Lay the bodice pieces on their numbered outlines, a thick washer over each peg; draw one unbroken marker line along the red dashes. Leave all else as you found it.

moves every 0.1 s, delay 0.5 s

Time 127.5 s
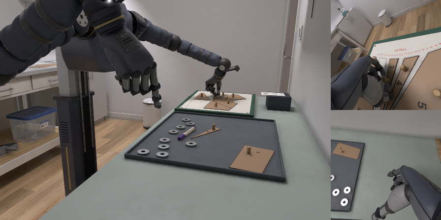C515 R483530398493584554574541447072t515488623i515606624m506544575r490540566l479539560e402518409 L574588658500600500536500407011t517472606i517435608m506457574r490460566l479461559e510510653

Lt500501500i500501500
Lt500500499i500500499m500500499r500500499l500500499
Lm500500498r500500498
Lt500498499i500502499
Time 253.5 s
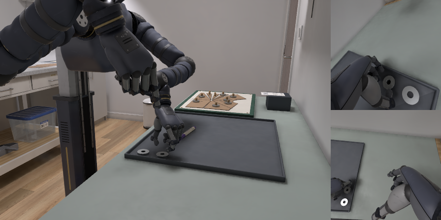C515 R483530398493584554574541447072t515488623i515606624m506544575r490540566l479539560e402519409 L496586450486598490444500583031t516485608i516421608m507456574r490460566l479461559e519534550

hold
hold
Lt500497499i500504499
Lt500496499i500505499
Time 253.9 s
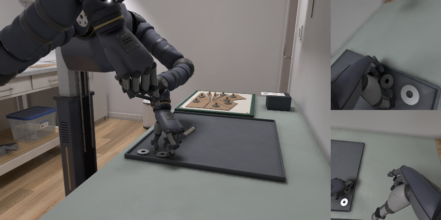C515 R483530398493584554574541447072t515488623i515606624m506544575r490540566l479539560e402518409 L496592449485598491444500583031t516485608i516421608m507456574r490460566l479461559e516539551

Lt500496499
Lt501495500i501505500
Li501505500
Li500505500
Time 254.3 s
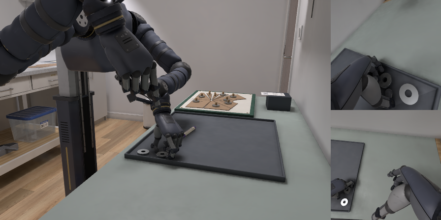C515 R483530398493584554574541447072t515488623i515606624m506544575r490540566l479539560e402519409 L496593449485598490444500583030t516484607i516422608m507456574r490460566l479461559e515540552

Lt500502500i499500500
Lt499500499i500502499m500500499r500500499l500500499
L500499500t499498499i500503499m500500497r500500497l501500497
L500494501
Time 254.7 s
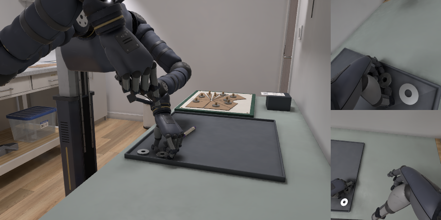C515 R483530398493584554574541447072t515488623i515606624m506544575r490540566l479539560e402519409 L496593449485598490444500583022t517479606i517428607m507456574r490460566l479461559e515540552

L500487501t501496499i501504499m500500497r500500497l501500497
L501477500i501505499m500500497r500500497
L501471500m500500497l500500498
L503473503500499500500m500500497r500500497l500499498
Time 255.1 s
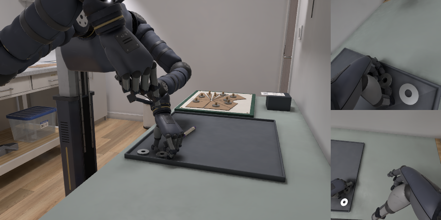C515 R483530398493584554574541447072t515488623i515606624m506544575r490540566l479539560e402519409 L496593449486598491444500583021t516479606i517430607m507456573r490460564l479461558e515540552

L508481508500497500500m500500497r500499498
L517490517500493500500e512496515
L526497526500490500500t499497499m500499498r500499499l500499499e514499523
L532500533500488500500e513502530
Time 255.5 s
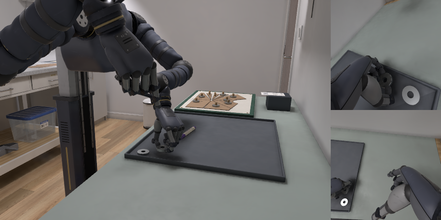C515 R483530398493584554574541447072t515488623i515606624m506544575r490540566l479539560e402519409 L496584450486598490444500583020t517478606i517430608m507456569r490460561l479461555e518537551

L534500536500486501500e512503534
L534500538500485501500m500500499r499499499e510503534
L533500538501485500500e508503534
L532500539501485500500e507501533
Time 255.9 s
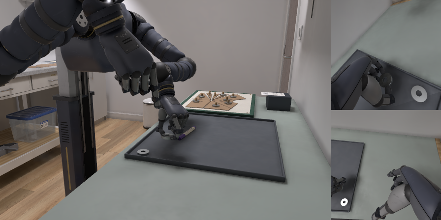C515 R483530398493584554574541447072t515488623i515606624m506544575r490540566l479539560e402519409 L503579456487598489437500577020t517478606i517430608m507456566r490459559l479460553e523536557

L531500539500485500500e506500534
L530501539500486500500e504500534
L528500540501486500500e502499533
L527500541501485500500e501498532
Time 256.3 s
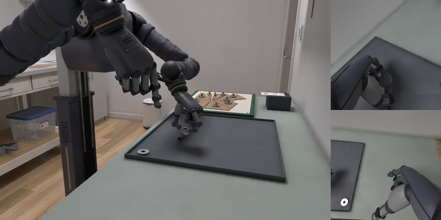C515 R483530398493584554574541447072t515488623i515606624m506544575r490540566l479539560e402519409 L518579472489598486421500561020t517478607i517430608m507455564r490458558l478459553e527537573

L526500541500485500500e500498532
L525500541500485500500e499498532
L524500542501485500500e498496531
L523500542501485500500e496495531
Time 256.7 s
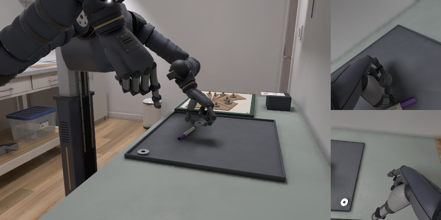C515 R483530398493584554574541447072t515488623i515606624m506544575r490540566l479539560e402519409 L532579490492598484409500543020t517478607i517430608m507455564r490458558l478459553e529537588

L521500542500486500500e495495531
L520500543500486500500e494495531
L519500544501485500500e493494530
L518500544501485500500e492492529
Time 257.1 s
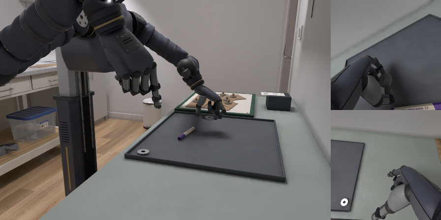C515 R483530398493584554574541447072t515488623i515606624m506544575r490540566l479539560e402519409 L543579508496598483402500520020t517478607i517430608m507455564r490458558l478459553e529536602

L517500544500485500500e492491529
L515500545500485500500e491491529
L514500545501485500500e490490528
L514500546501485500500e489488527
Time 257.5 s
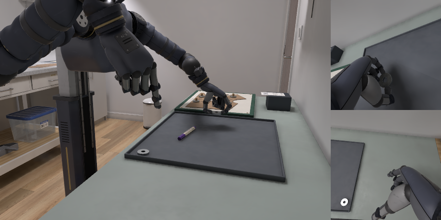C515 R483530398493584554574541447072t515488623i515606624m506544575r490540566l479539560e402519409 L553579527500598482400499498020t517478607i517430608m507455564r490458558l478459553e526534616

L512500546500485500500e488488527
L511500546500485500500e487488526
L510500547500486500500e486486525
L509500548501486500500e487484524
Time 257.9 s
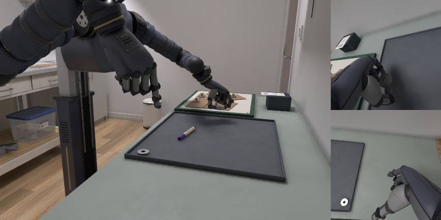C515 R483530398493584554574541447072t515488623i515606624m506544575r490540566l479539560e402519409 L560579546504598483403500476020t517478607i517430608m507455564r490458558l478459553e522529629

L507500548501485500500e487484522
L506499548500485500500e486483521
L506499548500485500500e485482521
L504500549501485500500e486480519
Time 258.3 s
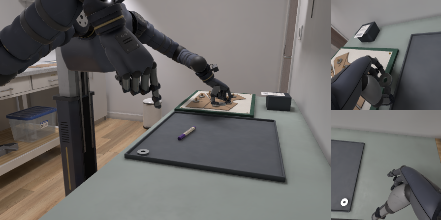C515 R483530398493584554574541447072t515488623i515606624m506544575r490540566l479539560e402518409 L566579567507598484411499455020t517478607i517430608m507455564r490458558l478459553e517524641

L503500550501485500500
L502500551500485500500t501497499r500499499l500500499
L501500550500485500500
L499499551501485500500
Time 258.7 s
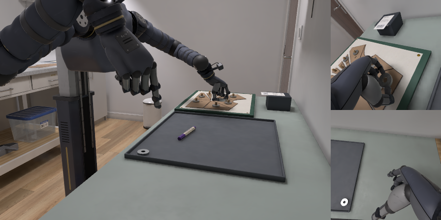C515 R483530398493584554574541447072t515488623i515606624m506544575r490540566l479539560e402519409 L569579588511598486423499436020t517478607i517430608m507455564r490458558l478459553e510516650

L498499552501486500500
L497500552500486500500
L496500552500485500500
L495499553500485500500
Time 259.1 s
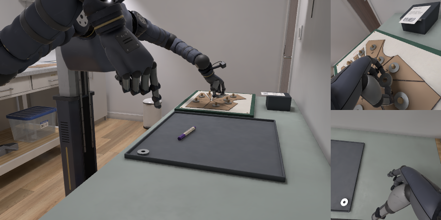C515 R483530398493584554574541447072t515488623i515606624m506544575r490540566l479539560e402518409 L570579610514598489440500420020t517478607i517430608m507455564r490458557l478459552e504507658

L494499553500485500500
L493500554501485500500
L492500554501485500500
L491500550500486500500
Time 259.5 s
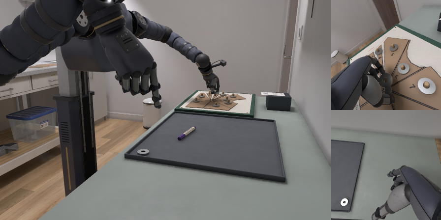C515 R483530398493584554574541447072t515488623i515606624m506544575r490540566l479539560e402519409 L569579633516598493459500409020t517478607i517430608m507455564r490458557l478459552e498497663

L491500544500488500500
L493503532500492500500
L495506520500495500500
L498504509
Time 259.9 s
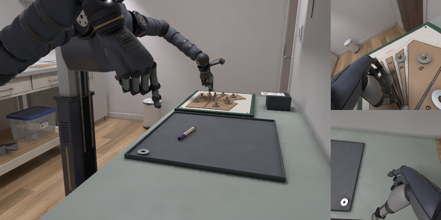C515 R483530398493584554574541447072t515488623i515606624m506544575r490540566l479539560e402518409 L567579657517598497481500402020t517478607i517430608m507455564r490458557l478459552e493489665

L500501502
hold
hold
L504500497
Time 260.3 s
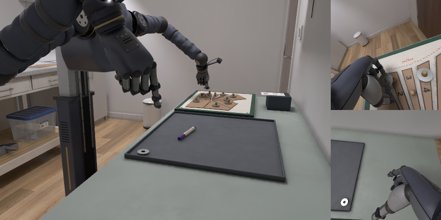C515 R483530398493584554574541447072t515488623i515606624m506544575r490540566l479539560e402518409 L564581672518598499494500400020t517478607i517430608m507455564r490458557l478459552e492486666

L509500495
L511500494
L510500495
L506503497
L502507499
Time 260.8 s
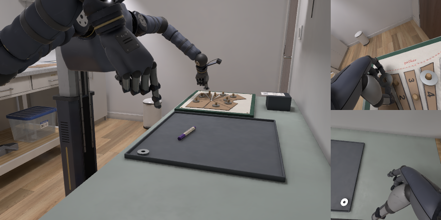C515 R483530398493584554574541447072t515488623i515606624m506544575r490540566l479539560e402518409 L564581673518598499495500400020t517478607i517430608m507455564r490458557l478459552e492487666

L499513500
L499515500
L500513500
L500510500t500498499i500503499
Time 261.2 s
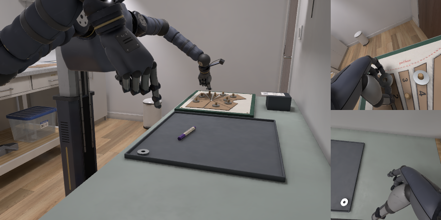C515 R483530398493584554574541447072t515488623i515606624m506544575r490540566l479539560e402518409 L568582670518598499495500400020t517478607i517430608m507455564r490458557l478459552e494491665

Lt500499500i500501500
Lt500501500i500499500
L500500500t500502500i500498500
Lt500503500i500498500
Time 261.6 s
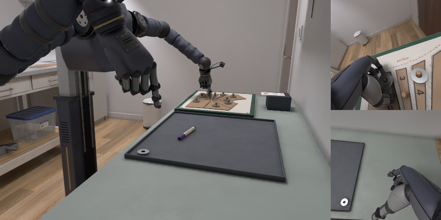C515 R483530398493584554574541446072t515488623i515606624m506544575r490540566l479539560e402518409 L568587670518598499495500400020t517478607i517430608m507455564r490458557l478459552e495494664

hold
Li500498500m500500502r500501501l500500501
Lt499500500m500501505r500502503l501502503
L500499500m500501507r500503504l501502505
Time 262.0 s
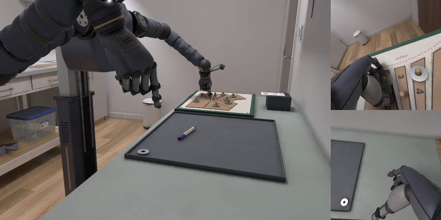C515 R483530398493584554574541447072t515488623i515606624m506544575r490540566l479539560e402518409 L568589670518598499495500400022t517479607i517428608m507455564r490458557l478459552e496495664

L500493500m500500506r500501506
L500487499t499504500i499496499m500500504l500500503
L500481496500501501500t499504501i499496500m500500503r500499503l500500503
L502479491500503501500r500500502
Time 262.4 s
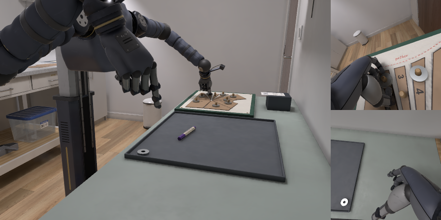C515 R483530398493584554574541447072t515488623i515606624m506544575r490540566l479539560e402518409 L568589670518598499495500400025t517481607i517426608m507456565r490458558l478459552e496495664

L505486479500507500500r500500502
L508495468500511500500
L510499457500515500500
L510500451500518500500
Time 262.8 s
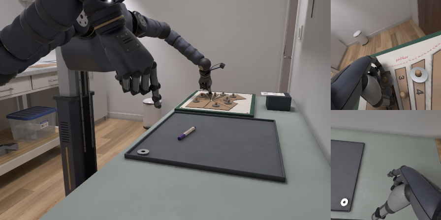C515 R483530398493584554574541447072t515488623i515606624m506544575r490540566l479539560e402518409 L568585670517598499495500400028t516483607i516423608m507456573r490460564l478461557e495492665

L509501448500518500500
L507500449500518500500
L506500449499519500500
L505500450499519500500
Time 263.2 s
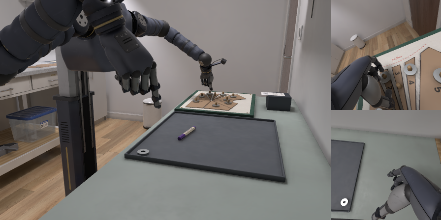C515 R483530398493584554574541447072t515488623i515606624m506544575r490540566l479539560e402518409 L571580659517599497482500402031t516485608i516422608m507456574r490460566l478461559e495493664

L503500450500518499500
L502500451500518499500e511513492
L501500452499519500500
L500500452499519500500
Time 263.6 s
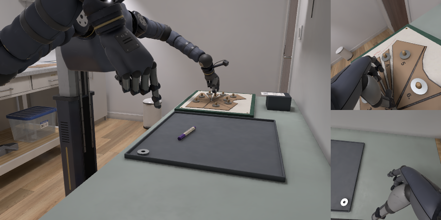C515 R483530398493584554574541447072t515488623i515606624m506544575r490540566l479539560e402518409 L574580636515599493455500411031t516485608i516422608m507456574r490460566l478461559e499499662

L497501452500518500500
L496500453500518500500
L495500453500518500500
L494500454500518500500
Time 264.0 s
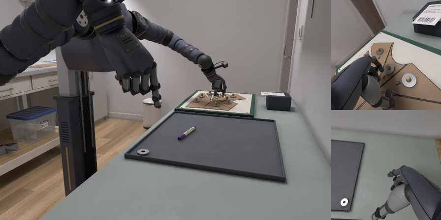C515 R483530398493584554574541446072t515488623i515606624m506544575r490540566l479539560e402519409 L575580614513599489432500427031t516485608i516422608m507456574r490460566l478461559e503505659

L492500454499519500500
L491500455499519500500e511510487
L489500456499518500500e512510485
L488500456500518500500e512511484
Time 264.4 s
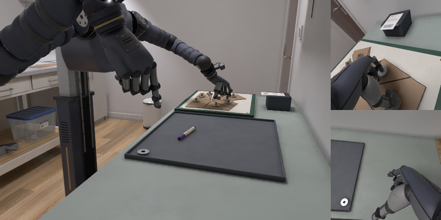C515 R483530398493584554574541446072t515488623i515606624m506544575r490540566l479539560e402519409 L574580593509599486414500448031t516485608i516422608m507456574r490460566l478461559e508513654

L486500456500518500500
L486499457499518500500
L484500458500519500500
L483500458500519500500
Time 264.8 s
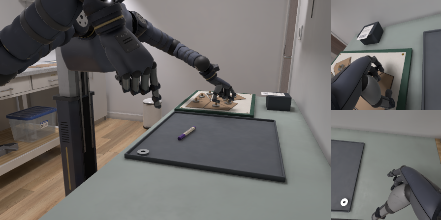C515 R483530398493584554574541446072t515488623i515606624m506544575r490540566l479539560e402519409 L570580573504599484403500474031t516485608i516422608m507456574r490460566l478461559e513518647

L481500458499518500500
L479500458499518500500e512508479
L478500459500518500500
L477499459500518500500
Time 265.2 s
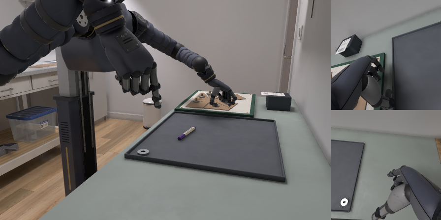C515 R483530398493584554574541447072t515488623i515606624m506544575r490540566l479539560e402519409 L563580554499599483400500502031t516485608i516422608m507456574r490460566l478461559e517524640

L475500460500518500500
L474500461500519500500
L473500461499519501500e510505473
L472500461499518501500e510504472
